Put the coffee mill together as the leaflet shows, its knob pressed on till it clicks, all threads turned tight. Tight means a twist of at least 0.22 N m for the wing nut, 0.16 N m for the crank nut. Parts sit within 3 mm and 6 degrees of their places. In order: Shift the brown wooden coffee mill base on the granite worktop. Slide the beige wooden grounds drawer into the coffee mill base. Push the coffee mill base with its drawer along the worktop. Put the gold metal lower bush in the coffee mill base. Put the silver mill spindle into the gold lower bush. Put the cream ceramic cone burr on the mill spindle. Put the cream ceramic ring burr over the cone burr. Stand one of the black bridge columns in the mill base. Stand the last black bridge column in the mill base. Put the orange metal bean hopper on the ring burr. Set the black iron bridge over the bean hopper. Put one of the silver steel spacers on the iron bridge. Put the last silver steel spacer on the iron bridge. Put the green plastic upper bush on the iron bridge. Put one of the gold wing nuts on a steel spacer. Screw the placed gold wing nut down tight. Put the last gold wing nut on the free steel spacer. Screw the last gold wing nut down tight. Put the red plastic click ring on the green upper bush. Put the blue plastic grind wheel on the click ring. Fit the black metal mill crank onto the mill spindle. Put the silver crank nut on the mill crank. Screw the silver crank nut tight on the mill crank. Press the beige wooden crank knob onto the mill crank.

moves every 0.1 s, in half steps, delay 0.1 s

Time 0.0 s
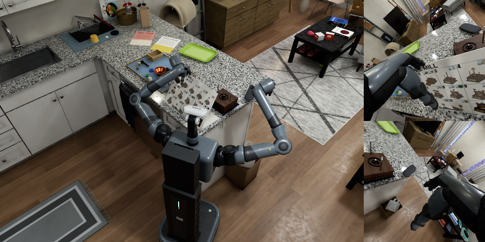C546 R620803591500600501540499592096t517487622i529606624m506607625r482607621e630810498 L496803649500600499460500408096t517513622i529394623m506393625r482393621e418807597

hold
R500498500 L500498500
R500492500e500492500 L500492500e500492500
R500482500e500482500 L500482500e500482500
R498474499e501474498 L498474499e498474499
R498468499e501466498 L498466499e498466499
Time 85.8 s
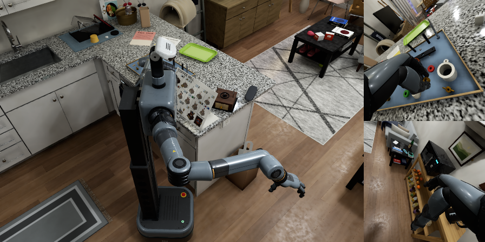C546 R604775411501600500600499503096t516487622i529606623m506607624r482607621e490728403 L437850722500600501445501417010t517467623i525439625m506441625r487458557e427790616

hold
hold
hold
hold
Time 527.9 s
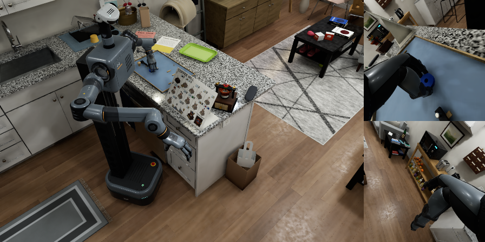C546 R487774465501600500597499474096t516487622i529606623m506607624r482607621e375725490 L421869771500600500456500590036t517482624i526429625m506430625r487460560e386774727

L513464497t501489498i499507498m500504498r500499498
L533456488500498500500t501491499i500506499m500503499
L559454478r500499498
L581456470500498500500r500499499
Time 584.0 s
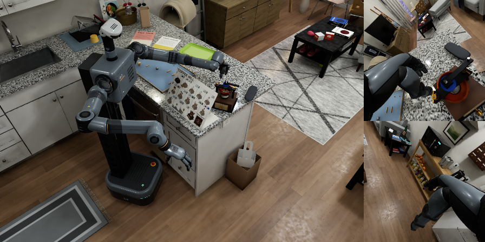C546 R487795465501600500597499474096t516487622i529606623m506607624r482607621e375746490 L564814673495600498445496417042t517482624i526424624m506424625r487459566e475786689

L444506576500536500500e426510607
L440508577500536500500
L436510579500536500500
L433512580500536500500
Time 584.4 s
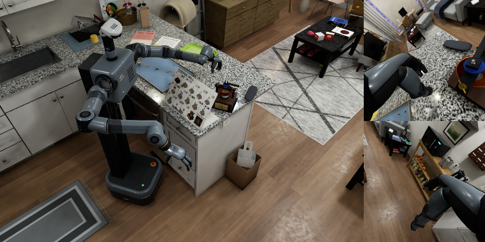C546 R487795465501600500597499474096t516487622i529606623m506607624r482607621e375746490 L551816690495600500424496435042t517482624i526424624m506423625r487459566e459789712

L432514578500536500500
L430516577500534500500
L427518577500534500500
L426520576499534502500
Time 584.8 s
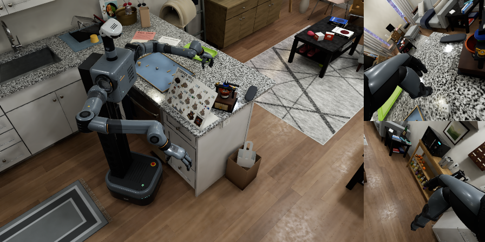C546 R487795465501600500597499474096t516487622i529606623m506607624r482607621e375746490 L536819707496600501409497459042t517482624i526424624m506423625r487459566e436787729

L425520573499534502500
L424520572500534500500
L421522572500532500500
L422522571500532500500
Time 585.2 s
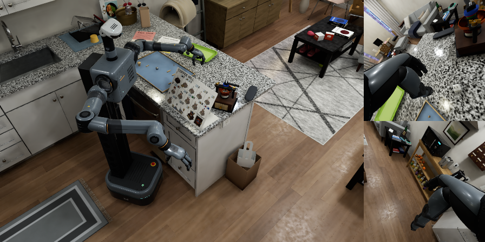C546 R487795465501600500597499474096t516487622i529606623m506607624r482607621e375746490 L520823723497600501401498484042t517482624i526424624m506423625r487459566e411787735

L420522567500534500500
L419524566500534500500
L417524564500534500500
L417526561499534502500
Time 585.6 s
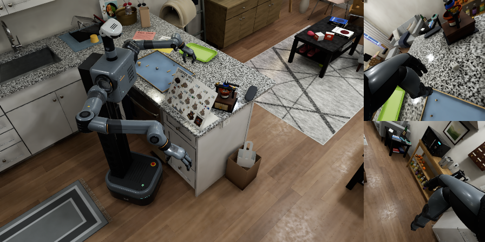C546 R487795465501600500597499474096t516487622i529606623m506607624r482607621e375746490 L502828738499600502400499510042t517482624i526424624m506423625r487459566e392787734

L417526559499534502500
L415528557500534500500
L414528556500534500500e468516479
L412530555499534502500e478520480
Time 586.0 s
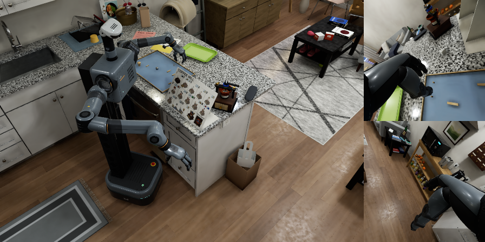C546 R487795465501600500597499474096t516487622i529606623m506607624r482607621e375746490 L483834751500600502406499535042t517482624i526424624m506423625r487459566e380786730

L413532550499534502500e484508487
L411534549500536503500
L413536548500536503500
L412536545499536502500
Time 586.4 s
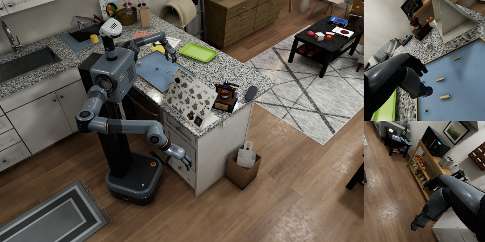C546 R487795465501600500597499474096t516487622i529606623m506607624r482607621e375746490 L463841763500600502419499558042t517482624i526424624m506423625r487459566e375788727

L414538543499536502500
L417542539499538502500
L425544535500538503500
L435544530500534503500
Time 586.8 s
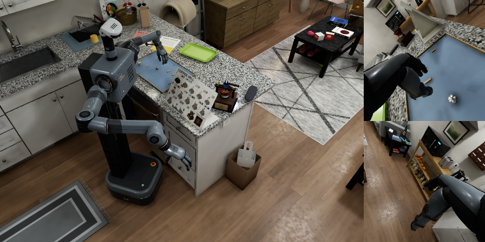C546 R487795465501600500597499474096t516487622i529606623m506607624r482607621e375746490 L444849772501600500438500578042t517482624i526424624m506423625r487459566e375788727

L447544524500528503500
L461542517500522503500
L477534510502514501500
L487526503
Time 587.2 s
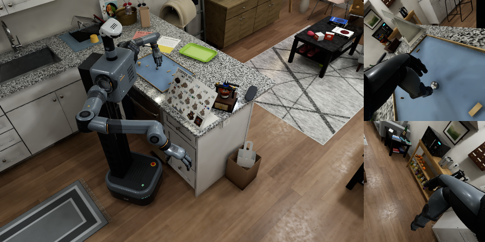C546 R487795465501600500597499474096t516487622i529606623m506607624r482607621e375746490 L434859777500600500455500589042t517482624i526424624m506423625r487459566e380788729

L494514501
hold
L500500500
hold
L502502501
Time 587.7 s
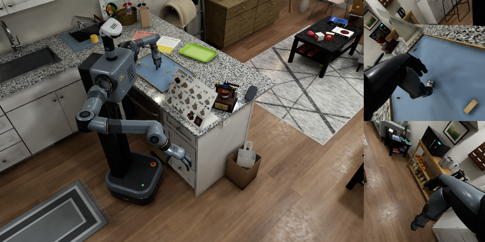C546 R487795465501600500597499474096t516487622i529606623m506607624r482607621e375746490 L432861777500600501455499590042t517482624i526424624m506423625r487459566e381789729

L502508501
L502518501
L502530501
L500536500
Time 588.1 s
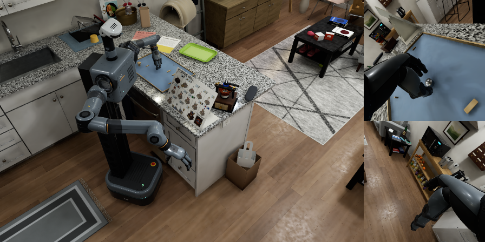C546 R487795465501600500597499474096t516487622i529606623m506607624r482607621e375746490 L433864777500600501455499590042t517482624i526424624m506423625r487459566e382790729

L500526500
L500514500
L500504500500500500500
hold
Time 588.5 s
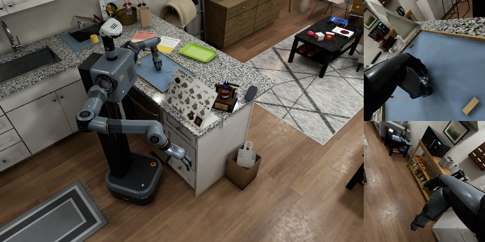C546 R487795465501600500597499474096t516487622i529606623m506607624r482607621e375746490 L433869777500600501456499590042t517482624i526424624m506423625r487459566e385792729

Lt500496500i500502500m500503500
Lt500494500i500504500m500505500
Li500504500m500505500
Lt500495500i500504500m500505500
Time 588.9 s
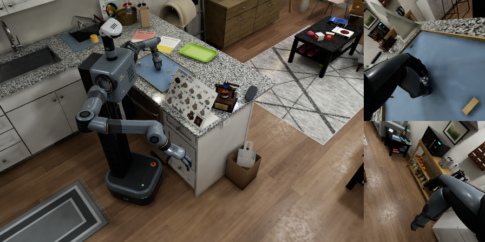C546 R487795465501600500597499474096t516487622i529606623m506607624r482607621e375746490 L433869777500600501456499590036t517479624i526427624m506427625r487459566e385792729

L500502500t500495500i500504500m500505500
Lt500495500i500504500m500505500
L500502500t500495500i500504500m500505500
Lt500494500i500504500m500505500
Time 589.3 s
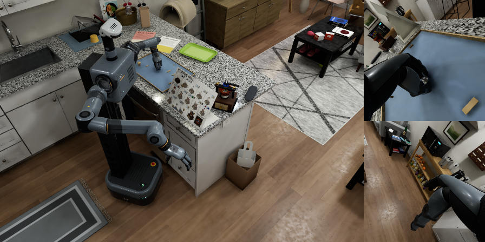C546 R487795465501600500597499474096t516487622i529606623m506607624r482607621e375746490 L433869777500600501455499590026t517475624i525431624m506433625r487459566e385792729

Lt500494499i500504500m500505500
Lt500493499i500504500m500505500
Lt500498499i500504500m500500499
Li500505500m500500499
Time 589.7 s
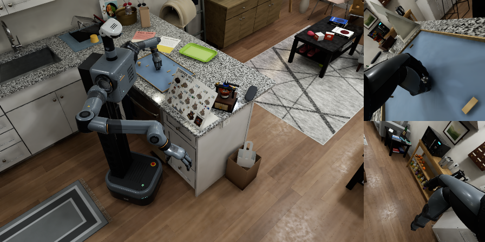C546 R487795465501600500597499474096t516487622i529606623m506607624r482607621e375746490 L433869777500600501455499590019t516472624i525436625m506437625r487459566e385792729

Lt501495499i500501500m500503499
Lt501490498i500502499m500506499r500500498
Lt502486496i500503498m500507498r500500497
Lt501486496i500504498
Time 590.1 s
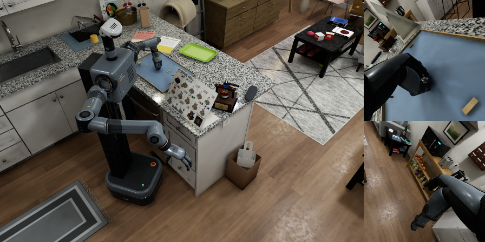C546 R487795465501600500597499474096t516487622i529606623m506607624r482607621e375746490 L433869777500600501455499590018t516472624i525437625m506438625r487459565e385792729

Li500505499r500500497
Lt501488497r500500497
hold
Lr500500497
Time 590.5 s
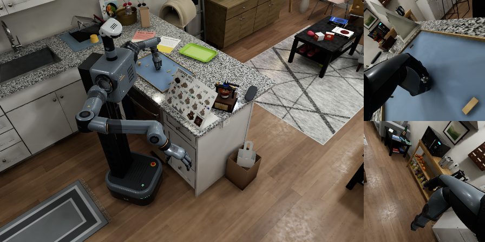C546 R487795465501600500597499474096t516487622i529606623m506607624r482607621e375746490 L433869777500600501455499590017t517471623i525437625m506438625r487459562e385792729

hold
L500498500
L500486500r500499498
L500470500
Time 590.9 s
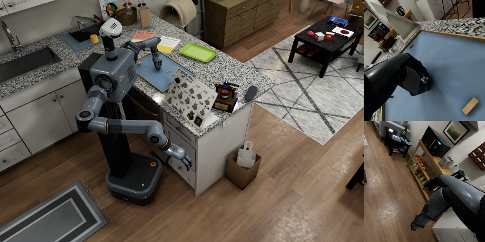C546 R487795465501600500597499474096t516487622i529606623m506607624r482607621e375746490 L433869777500600500455499590017t517471623i525437625m506438625r487459559e385792729

L500450500500498500500
L503434500500494500500r500499499e469472503
L517422495500482500500e465470502
L533416494498472499500
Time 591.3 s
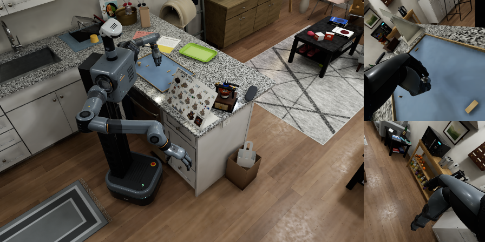C546 R487795465501600500597499474096t516487622i529606623m506607624r482607621e375746490 L434857777500600501452499588017t517471623i525437625m506438625r487458557e380788729

L553422492498468499500
L570432490500470500500
L578440489500472500500e512504504
L581444489498472499500e523518503
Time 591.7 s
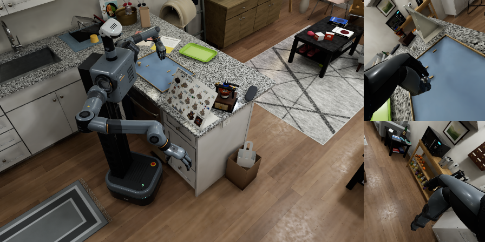C546 R487795465501600500597499474096t516487622i529606623m506607624r482607621e375746490 L446840775499600501433499574017t517471623i525437625m506438625r486457557e376784729

L583444490498472499500
L580442490500474500500
L576436492500472500500
L570432493501470498500
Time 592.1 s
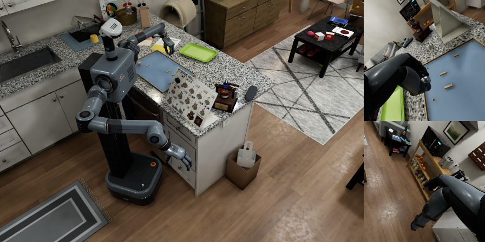C546 R487795465501600500597499474096t516487622i529606623m506607624r482607621e375746490 L465827773499600500419499559017t517471623i525437625m506438625r486457557e381785731

L568428496501470498500
L567426497498470499500
L564424498498470499500
L562424499501470498500
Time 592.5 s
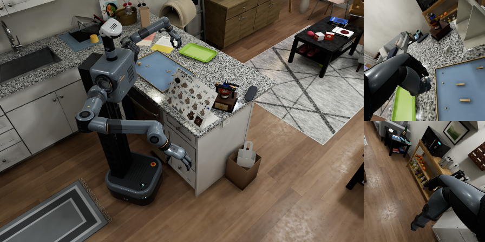C546 R487795465501600500597499474096t516487622i529606623m506607624r482607621e375746490 L480811772500600499408500538017t517471623i525437625m506438625r486457557e387781735

L556430501501474498500
L546440501500478500500e527468514
L536452500500482500500e520470511
L526466500501486498500
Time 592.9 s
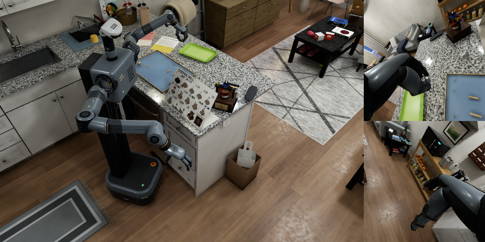C546 R487795465501600500597499474096t516487622i529606623m506607624r482607621e375746490 L492797772500600500402500520017t517471623i525437625m506438625r486457557e394775738

L513482500t500488497i500506498
L504494501500498500500
hold
hold
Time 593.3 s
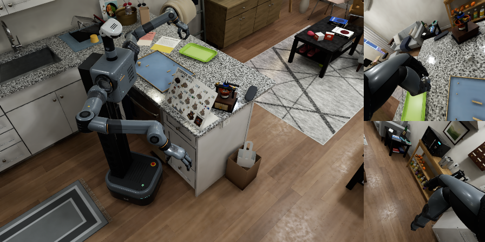C546 R487795465501600500597499474096t516487622i529606623m506607624r482607621e375746490 L494793772500600500401500515017t516471623i525437624m506438625r486457557e396772739

B500500499
B500500493
B500500481
R497500497 B500500466
L501498496 B500500454
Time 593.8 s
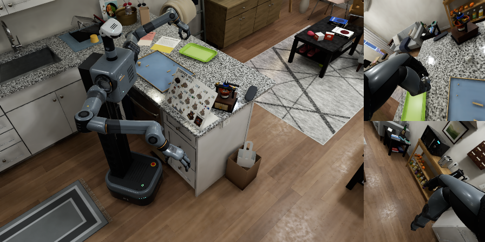C546 R484795463501600500596499472096t516487622i529606623m506607624r482607621e372746490 L498793770500600500401500517017t516471623i525437624m506438625r486457557e398772739

B500500444
R498502496 B500500437
R497500497 L500498497 B500500430
B500500426
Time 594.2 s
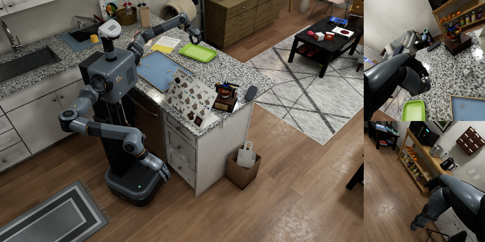C546 R456796446501600500590499457096t516487622i529606623m506607624r482607621e350746492 L520793747500600500406500533017t516471623i525437624m506438625r486457557e417772733

L500500500 B500500425
B500500427
B500500431
B500500437
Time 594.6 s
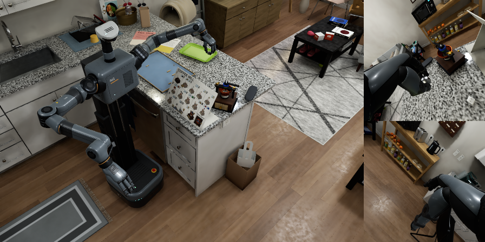C546 R414795432501600500578499438096t516487622i529606623m506607624r482607621e322746501 L545793711500600500416500553017t516471623i525437624m506438625r486457557e441772721

B500500445
B500500456
R502500501 L499500504 B500500468
R503500503 B500500481
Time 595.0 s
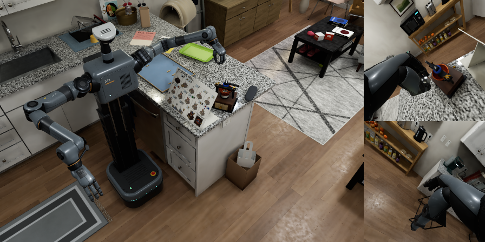C546 R381795428501600500566499425096t516487622i529606623m506607624r482607621e302746512 L558793679500600500426500567017t516471623i525437624m506438625r486457557e458772707

R504498501 B501500493
R504498501 L499500504 B506500500
L500500503 B515500501
B525500500
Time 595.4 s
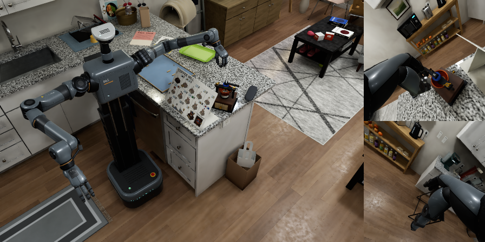C546 R375795428501600500564499423096t516487622i529606623m506607624r482607621e299746513 L560793673500600500428500570017t516471623i525437624m506438625r486457557e461772704

B534500500
B542500500
B549500499
B555500499
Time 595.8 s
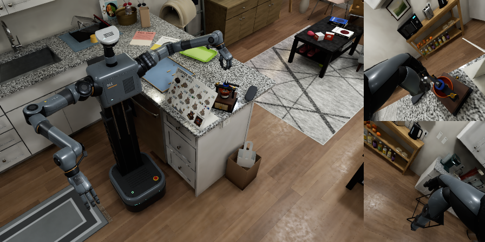C546 R384795416501600499564499423096t516487622i529606623m506607624r482607621e307746501 L568793662500600500428500570017t516471623i525437624m506438625r486457557e469772692

B560500500
Lt502488497 B564500500
B567500500
B567500500
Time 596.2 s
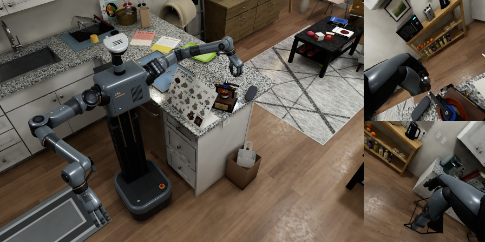C546 R399795395501600500564499423096t516487622i529606623m506607624r482607621e323746480 L583793641500600500428500570017t516471623i525437624m506438625r486457557e484772671

B566500500
B564500500
B561500501
B555500501
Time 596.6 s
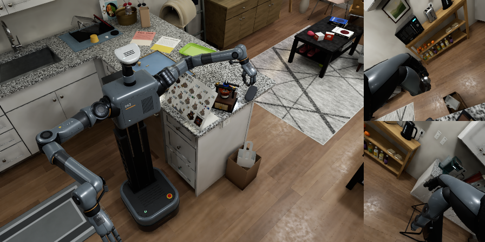C546 R417796370501600500564499423096t516487622i529606623m506607624r482607621e340746456 L601793616500600500428500570017t516471623i525437624m506438625r486457557e502772647

B549500500
B542500500
B533500500
B524500500
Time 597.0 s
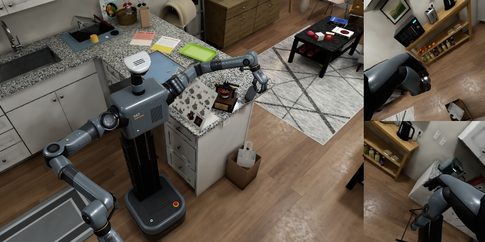C546 R430796352501600500564500423096t516487622i529606623m506607624r482607621e353746438 L614793598500600500428500570017t516471623i525437624m506438625r486457557e515772629

B514500500
B506500501
B501500505
B499500511
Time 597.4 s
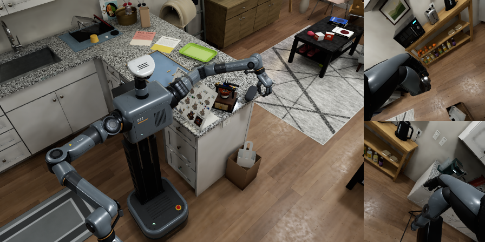C546 R435796346501600500564500423096t516487622i529606623m506607624r482607621e357746432 L618793592500600500428500570017t516471623i525437624m506438625r486457557e519772623

B499500520
R503502500 L502500501 B500500528
R506502499 B500500535
L502502501 B500500540
